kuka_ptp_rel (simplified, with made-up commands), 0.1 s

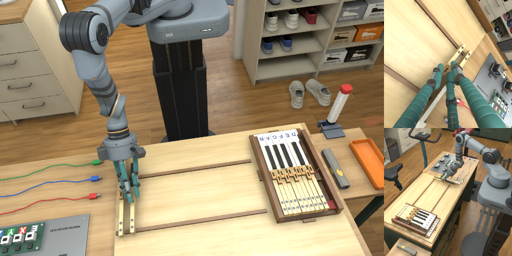R joints 52 -33 73 116 -2 -50 99, 596 -219 63, 57 -1 -82, 82 0 57, 25. Torso joints 961. Camera 1039 -20 893, -64 3 -77, 13 99 -7

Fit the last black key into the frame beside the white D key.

GRIP(11.5)
